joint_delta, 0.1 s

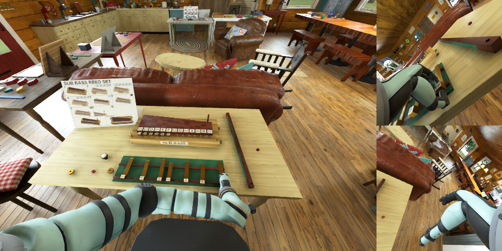R joints 103 100 -70 99 -130 108 -165, 451 -454 1308, 0 0 -100, 88 -48 0, 81, tips 13 -10 103, 18 89 104, 3 90 105. L joints 42 -8 -84 78 25 -115 137, 336 -141 814, 22 1 -98, -97 -7 -22, 7, tips 15 -25 90, 15 -53 92, 5 -36 63. Torso joints 320. Base. Camera 103 2 1450, 69 4 -73, 6 -100 -1

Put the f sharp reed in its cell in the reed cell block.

L500500500500500500500498t500498500i500499499m500500499 B500500500
